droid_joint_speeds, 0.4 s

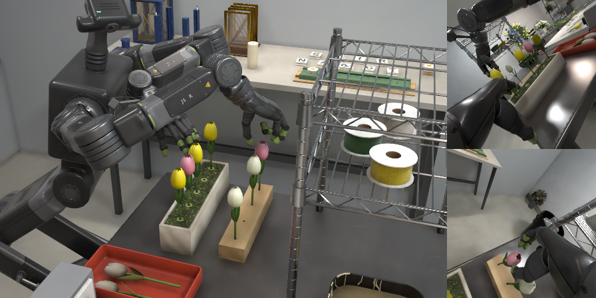R joints -45 123 81 93 100 -74 18, 546 -277 186, 0 0 -100, 94 34 0, 46, tips 15 18 124, 23 79 125, 6 80 125, -10 40 65, -21 39 59. L joints 118 -4 -88 127 41 -83 98, 315 -197 93, 33 -31 -89, -65 61 -45, 96, tips 15 12 123, 21 -106 124, 4 -107 125, -13 -107 122, -28 -104 102. Torso joints 181. Camera 577 -1494 840, -9 87 -49, 99 10 0

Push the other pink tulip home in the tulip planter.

[-0.15, -0.07, 0.05, 0.11, -0.11, 0.07, 0.05, 0.50, 0.000, -0.009, 0.001, 0.001, -0.004, 0.000, 0.001, -0.003, 0.000, 0.000, 0.000, 0.000, 0.000, 0.000, 0.002, -0.01, 0.00, -0.01, 0.00, -0.01, 0.00, 0.00, 0.00, 0.000, 0.000, 0.000, 0.000, 0.000, 0.000, 0.000, 0.000, 0.000, 0.000, 0.000, 0.000, 0.000, 0.000, 0.000, 0.003]
